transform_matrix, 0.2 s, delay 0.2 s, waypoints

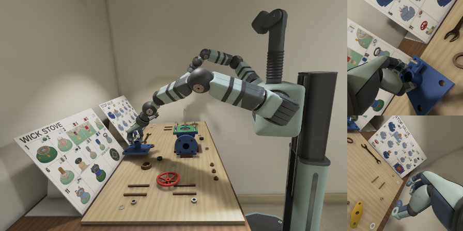R 562 -286 300, 0 -1 -100, 97 22 0, 28, tips 13 12 91, 13 67 91, 5 37 62, -8 34 56. L 692 203 83, -1 1 -100, -100 -7 1, 26, tips 12 -20 104, 22 -59 105, 6 -58 106, -8 -31 50. Base. Camera 231 913 417, 32 -91 -24, -95 -32 -6
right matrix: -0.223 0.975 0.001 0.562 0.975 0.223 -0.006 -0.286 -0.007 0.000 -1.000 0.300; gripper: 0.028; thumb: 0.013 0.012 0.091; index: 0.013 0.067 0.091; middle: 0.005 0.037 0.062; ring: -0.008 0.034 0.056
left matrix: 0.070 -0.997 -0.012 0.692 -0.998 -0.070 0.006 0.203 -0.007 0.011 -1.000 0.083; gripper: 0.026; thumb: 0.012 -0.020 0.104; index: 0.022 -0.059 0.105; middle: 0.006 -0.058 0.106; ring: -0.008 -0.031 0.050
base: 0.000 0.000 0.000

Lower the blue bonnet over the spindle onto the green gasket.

right matrix: -0.221 0.975 0.000 0.560 0.975 0.221 -0.003 -0.287 -0.003 -0.001 -1.000 0.300; gripper: 0.029; thumb: 0.013 0.011 0.091; index: 0.013 0.067 0.092; ring: -0.008 0.034 0.055
left matrix: 0.058 -0.998 -0.010 0.653 -0.998 -0.058 0.005 0.187 -0.006 0.009 -1.000 0.157; gripper: 0.011; thumb: 0.021 -0.069 0.071; index: 0.016 -0.030 0.092; middle: 0.003 -0.030 0.090; ring: -0.008 -0.031 0.051
base: 0.000 0.000 -0.001
